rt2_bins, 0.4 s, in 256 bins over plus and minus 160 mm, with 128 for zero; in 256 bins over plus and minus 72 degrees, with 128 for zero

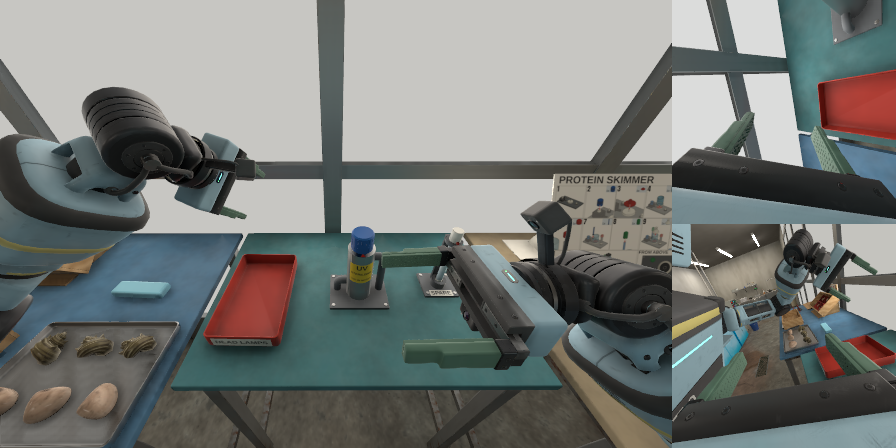R 363 -65 298, -1 100 -7, 100 1 -8, 110. L 598 187 295, 69 -18 -70, -62 36 -70, 80. Base. Head 2 36. Camera 209 3 506, 81 2 -59, 3 -100 0

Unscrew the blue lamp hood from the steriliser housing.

0 128 128 128 128 128 128 0 139 61 107 167 153 80 70 128 128 128 128 128
